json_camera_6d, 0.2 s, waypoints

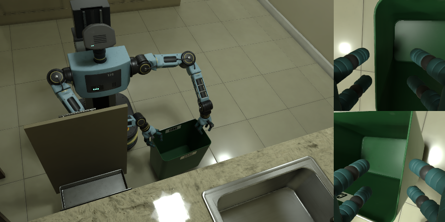R -69 191 1790, 43 64 64, -79 61 -8, 43, tips 19 -30 131, 19 30 131, -19 30 131, -19 -30 131. L 247 123 1883, 4 70 72, -89 34 -29, 45, tips 19 31 131, 19 -30 131, -19 -29 131, -19 30 130. Camera 1911, 12 -61 -79
{"right": {"position": [-0.069, 0.191, 1.790], "rotation": [0.442, 0.468, -0.765, -0.789, 0.609, -0.083], "gripper": 0.043, "thumb": [0.019, -0.030, 0.131], "index": [0.019, 0.030, 0.131], "middle": [-0.019, 0.030, 0.131], "ring": [-0.019, -0.030, 0.131]}, "left": {"position": [0.247, 0.123, 1.883], "rotation": [0.446, 0.629, -0.637, -0.894, 0.345, -0.286], "gripper": 0.045, "thumb": [0.019, 0.031, 0.131], "index": [0.019, -0.030, 0.131], "middle": [-0.019, -0.029, 0.131], "ring": [-0.019, 0.030, 0.130]}}

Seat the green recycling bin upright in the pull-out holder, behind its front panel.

{"right": {"position": [-0.064, 0.201, 1.783], "rotation": [0.449, 0.465, -0.762, -0.784, 0.615, -0.087], "gripper": 0.043, "thumb": [0.019, -0.030, 0.131], "index": [0.019, 0.030, 0.131], "middle": [-0.019, 0.030, 0.131], "ring": [-0.019, -0.030, 0.131]}, "left": {"position": [0.270, 0.119, 1.895], "rotation": [0.445, 0.620, -0.646, -0.894, 0.352, -0.279], "gripper": 0.044, "thumb": [0.019, 0.031, 0.131], "index": [0.019, -0.031, 0.131], "middle": [-0.019, -0.030, 0.131], "ring": [-0.019, 0.031, 0.131]}}
